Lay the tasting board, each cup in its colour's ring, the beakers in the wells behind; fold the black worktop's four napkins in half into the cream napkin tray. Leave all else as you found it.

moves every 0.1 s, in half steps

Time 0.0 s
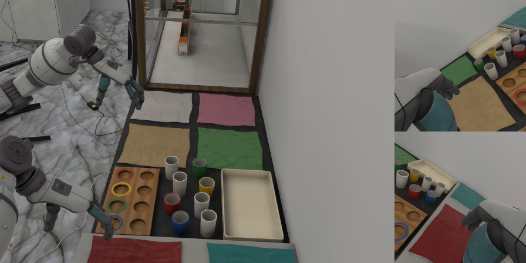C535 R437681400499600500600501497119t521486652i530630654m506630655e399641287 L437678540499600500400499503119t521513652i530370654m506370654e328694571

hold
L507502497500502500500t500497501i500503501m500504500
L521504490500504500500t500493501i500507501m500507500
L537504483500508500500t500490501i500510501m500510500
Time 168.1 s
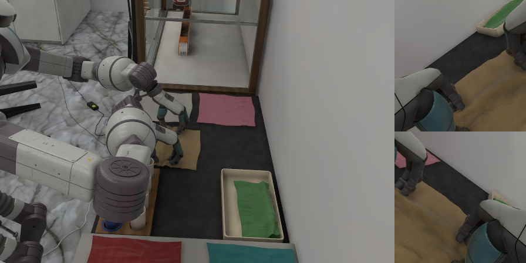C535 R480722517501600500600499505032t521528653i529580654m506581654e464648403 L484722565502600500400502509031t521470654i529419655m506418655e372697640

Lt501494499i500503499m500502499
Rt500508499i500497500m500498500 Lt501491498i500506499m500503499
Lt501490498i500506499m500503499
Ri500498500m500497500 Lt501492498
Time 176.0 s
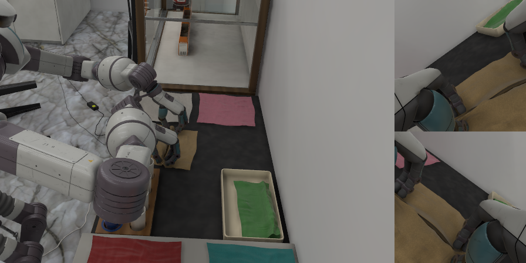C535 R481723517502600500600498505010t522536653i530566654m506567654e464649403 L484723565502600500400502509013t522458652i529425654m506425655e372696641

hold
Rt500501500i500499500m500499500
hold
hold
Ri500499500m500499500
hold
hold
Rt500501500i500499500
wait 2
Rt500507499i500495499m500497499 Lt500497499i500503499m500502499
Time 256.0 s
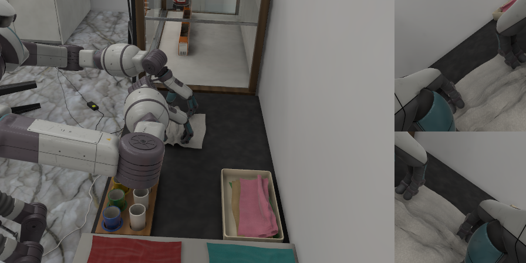C535 R488723550500600501600500500046t521521654i530588655m506586654e470655435 L492723595500600500401500514046t521479654i530412655m506414655e365688648

Rt500512500i500495500m500496500 Lt500489500i500506500m500505500
Rt500502500i500498500m500499500 Lt500499499i500504499m500501499
Rt501506499i500495499m500496500 Lt501495499i500507499m500504499
Rt501510498i500493499m500494499 Lt501491498i500509498m500505499
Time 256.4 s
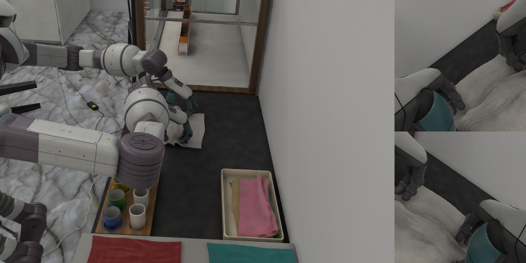C535 R488723550500600501600500500038t521525654i530582654m506583654e470655435 L492723595500600500401500514038t521476653i530417655m506417654e365688648

Lt501490499
Ri500496499
Rt500507499i500497499m500497500 Lt500493499i500503500m500502500
Rt500505499i500498500 Lt500493499
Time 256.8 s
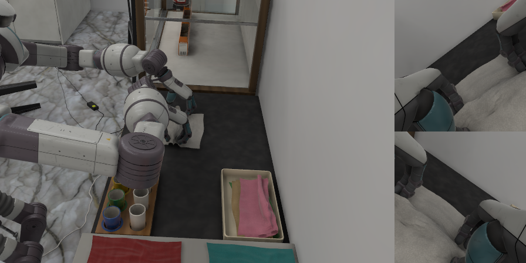C535 R488723550500600500600500500024t522533652i530576653m506578654e470655435 L491723595500600500401500514027t522471653i530424653m506421653e365688649

Rt500503499 Li500502500m500502500
Rt500501500m500499500 Lt500496501i500492501m500495501
Rt500499501i500500501
R502502500500500500500 L502502500500500500500t500496501
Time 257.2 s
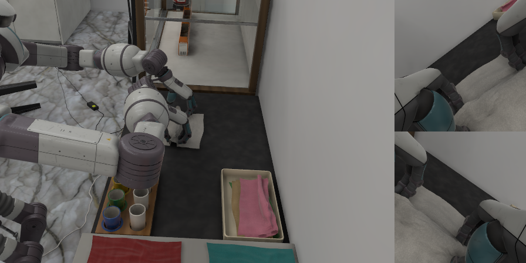C535 R488723550500600501600500500022t522534652i530575654m506577654e470655435 L492723595500600500401500514031t521469654i530418654m506417654e365688648

Rt500500501m500499500
Rt500501500i500499500m500498500 Lt500496500
R500502500m500498500 Lt500496499
Rt500502500
Rm500498500
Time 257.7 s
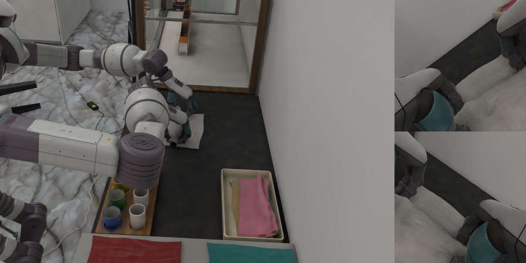C535 R488723550500600501600500500019t522535653i530574654m506575654e470655435 L492723595499600500401499514029t521467654i530417655m506417654e365688648

Rt500501500
Rt500502500i500499500 Lt500496499i500501500m500501500
Rt500509498i500494498m500497499 Lt500494500i500504500m500504500
R502502500498500498500t501518495i500488496m500494498 L502502502500500498500i500505500m500505500
Rt502525492i499484495m500491497 Lt500496500i500505500m500505500
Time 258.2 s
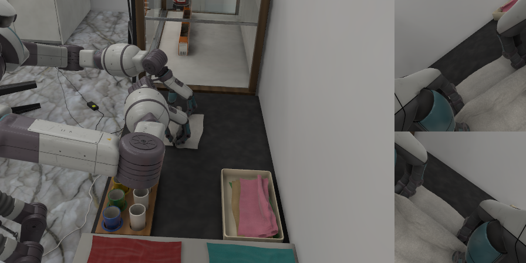C535 R489723550500600500600500500001t522547650i530566652m506570653e470655435 L492722595500600500401500514022t522463654i530421655m506421654e365688648

Lt500494500i500505500m500505500
R500500500i500490496m501494498 Li500505500m500505500
Rt502517494i500489495m501494498 Lt500494499i500505500m500505500
Ri500488496 Lt500492499i500505500m500505500
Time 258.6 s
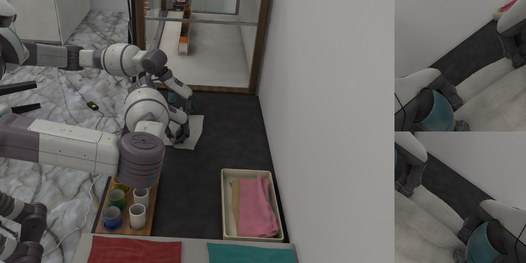C535 R489723550501600500600499500000t522547650i530566652m506566652e470654436 L492722595500600500401500514012t522459654i530427655m506427655e365688649

Rt502517494 Li500505500m500505500
Rt502518493i499486495m500494498 Li500506500m500505500
Rt502519493m500493498 Lt500494500i500506500m500505500
Rt502520493i499486494 Li500506500m500505500
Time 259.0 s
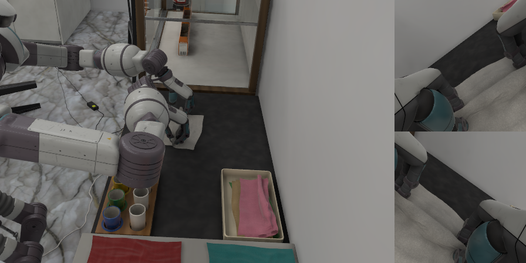C535 R489723550501600500600499500000t522547651i529565653m506565653e470654436 L492722595500600500401500514001t522455654i530433655m506433655e365688649

Lt500493499i500506499m500506499
Ri500485494m501493497 Lt500491499i500506499m500506500
Rt502521492 Lt500492498m500502499
Lt501481494i499512496m500505497
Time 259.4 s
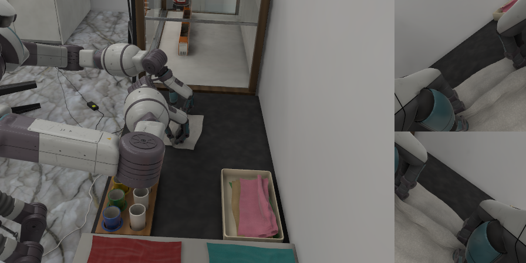C535 R489723550501600500600499500000t522547651i530565654m507565653e470654436 L492722595500600500401500514000t522454655i530435656m506437655e365688649

Lt502471489i498519492m501508495
Ri499485494 Lt503466486i498522490m501510495
Rm500493497
hold
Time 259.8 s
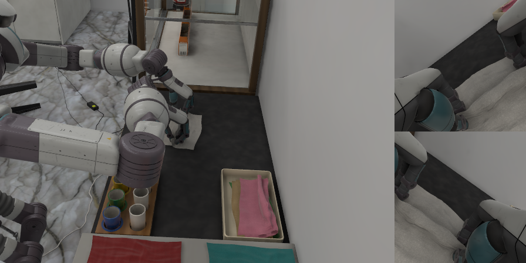C535 R489723550501600499600499500000t522546652i529565654m506565653e470654436 L492722595500600500401500514000t523452655i532436655m506438654e365688649

Rt502522492i500484493m500492497
Li497521491
Rt502523492
R500500500 L500502502i498522491
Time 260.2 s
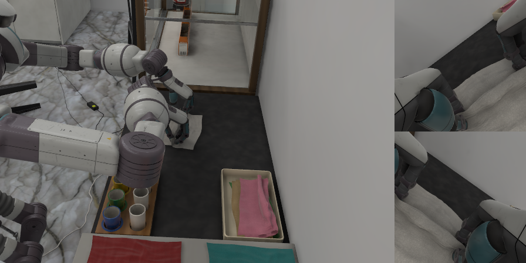C535 R489722550501600500600499500000t523547652i532565654m506564653e470654436 L492722595500600500401500514000t521452654i527434656m506439654e365688649

R502498500 L500500502
R500496500m501492496 L500496502
R500492500t502523491i497483493 L500492500
R500488500 L500488500
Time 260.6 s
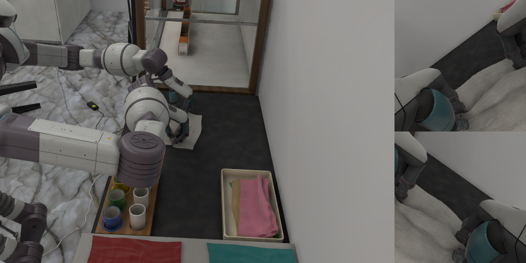C535 R489721550501600499600499500000t523547652i532565654m507564653e470654436 L492721595500600500401500514000t523453655i531436655m506439654e365688649

R500486500 L500486500
R500484500m500492497 L500484500
R500482500 L500482500
R500480500t502524491 L500480500
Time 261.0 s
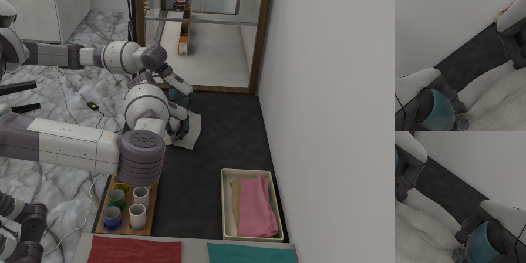C535 R489718550500600500600500500000t523546652i532564654m506563654e471653435 L492718595500600500401500514000t523453655i531436655m506439654e365687649

R500480500i497483493m500492496 L500480500
R500480500e502484500 L500480500
R500480500t502525490e502484500 L500480500
R500482500t502526490i498482492m501492496e502488500 L500482500
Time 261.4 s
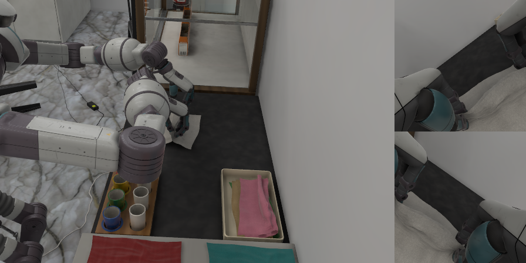C535 R489713550501600500600499500000t522546653i530564654m506562654e471650435 L492714595500600500401500514000t523453655i531436655m506440654e366685649

R500488498e502490498 L500486500
R500492500e500496500
hold
R500500500
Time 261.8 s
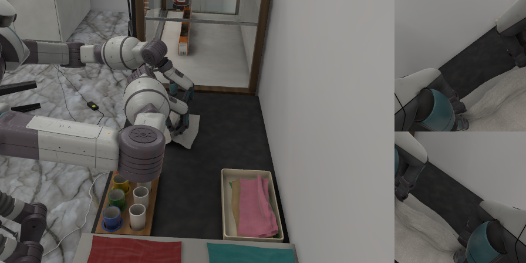C535 R489712550501600500600499500000t519546653i525564654m506562654e471649435 L492712595500600500401500514000t523453655i531436655m506439654e367684649

hold
hold
R504490497 L502490500
R506480497 L506480497
R509470494 L509470494500500498500
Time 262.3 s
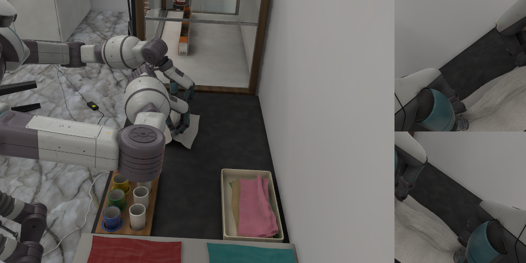C535 R489710549501600500600499500000t519546653i525564654m506562654e471648435 L492710595500600500401500514000t523453655i531436655m506439654e368684649

R511466492 L511464492
R514460487e501472486 L514458487
R519456482500500498500 L519456482
R528450474 L526452475500500498500
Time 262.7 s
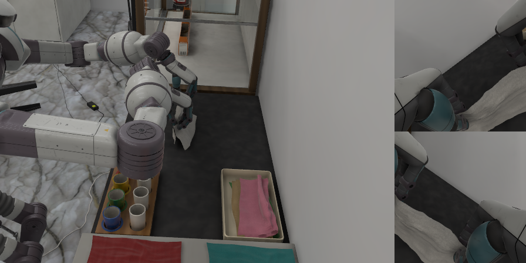C535 R492702547501600500600499500000t519546653i525564654m506562654e471643432 L496702592501600499401501514000t523453655i531436655m506440654e373682648

R534452465500500498500 L533450467501498496500
R541456456501500494500 L539454458501498494500
R544462451500498490500e492474449 L543462449500498490500
R547470446500498490500e491476441 L543472447498498490500
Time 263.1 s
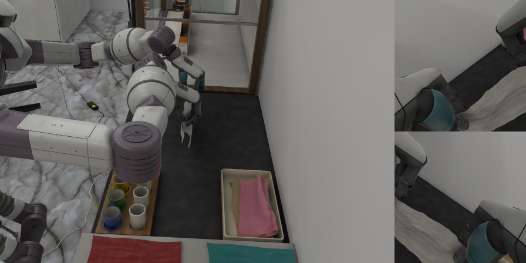C535 R501692538506600500600494501000t519546653i525564654m506562654e470638423 L504692584506600499401506513000t523453655i531436655m506440654e384682643

R547474444500498492500e489482441 L543474447498498490500e549500470
R546478443500498492500e487488439 L545480445499500492500
R548476442500498490500e485488442 L547474444500500490500
R548484440500500492500e483494444 L544484443500498492500
